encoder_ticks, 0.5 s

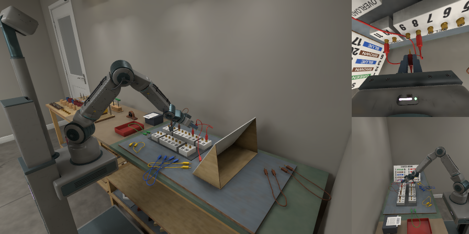R joints 55 38 33 111 24 -17 -43, 641 -294 131, 73 -27 -62, 34 94 -1, 12. Torso joints 488. Base. Camera -227 -967 629, 67 65 -36, 68 -73 -4
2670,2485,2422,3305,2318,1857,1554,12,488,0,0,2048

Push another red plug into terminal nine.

2679,2528,2434,3311,2284,1811,1562,0,488,0,0,2048
